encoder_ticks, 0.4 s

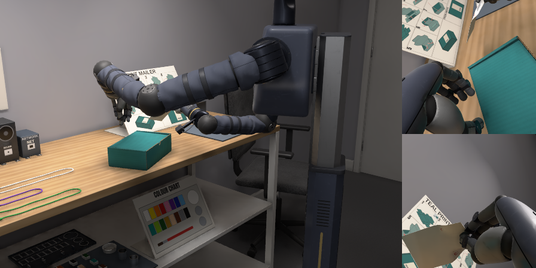R joints 11 18 -53 109 -88 -88 67, 503 -176 1032, 71 -64 -31, 36 -5 93, 0, tips 18 47 121, 21 56 126, 4 52 125, -12 48 121, -28 50 109. L joints 68 16 -58 63 87 -76 -49, 616 20 1013, 0 0 -100, -6 100 0, 35, tips 15 -22 124, 21 -72 125, 4 -72 125, -13 -73 122, -27 -75 109. Torso joints 767. Base. Camera -121 1450 1418, 28 -92 -28, -96 -29 -1
2176,2254,1443,3293,1045,1051,2814,0,18,47,121,21,56,126,4,52,125,-12,48,121,-28,50,109,2826,2231,1384,2764,3039,1178,1492,35,15,-22,124,21,-72,125,4,-72,125,-13,-73,122,-27,-75,109,767,0,0,2048

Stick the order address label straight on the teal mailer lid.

2215,2109,1372,3164,988,1047,2820,0,15,74,106,19,25,109,5,39,116,-12,48,121,-28,50,109,2825,2231,1384,2764,3039,1178,1492,36,15,-21,124,21,-72,125,4,-72,125,-13,-73,122,-27,-75,109,767,0,0,2048
